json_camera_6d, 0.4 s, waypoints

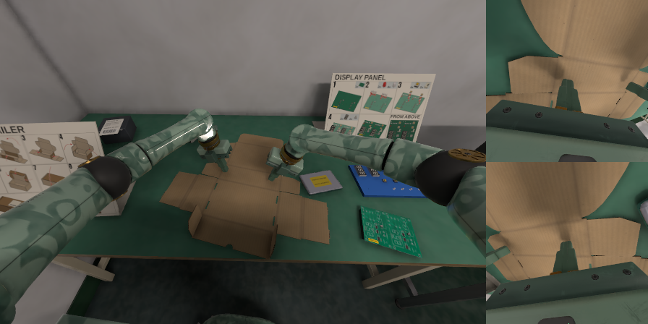R 108 56 657, -31 59 75, 92 39 7, 0. L -71 25 687, 30 71 64, 92 -4 -40, 0. Base. Camera 1349, 0 -68 -73
{"right": {"position": [0.108, 0.056, 0.657], "rotation": [0.251, -0.707, 0.661, 0.917, 0.392, 0.070], "gripper": 0.000}, "left": {"position": [-0.071, 0.025, 0.687], "rotation": [0.257, -0.706, 0.660, 0.918, -0.036, -0.396], "gripper": 0.000}, "base": [0.000, 0.000, 0.000]}

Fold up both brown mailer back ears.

{"right": {"position": [0.196, 0.077, 0.642], "rotation": [0.258, -0.707, 0.658, 0.966, 0.211, -0.152], "gripper": 0.000}, "left": {"position": [-0.147, 0.006, 0.698], "rotation": [0.266, -0.703, 0.659, 0.964, 0.172, -0.204], "gripper": 0.000}, "base": [0.000, 0.000, 0.000]}
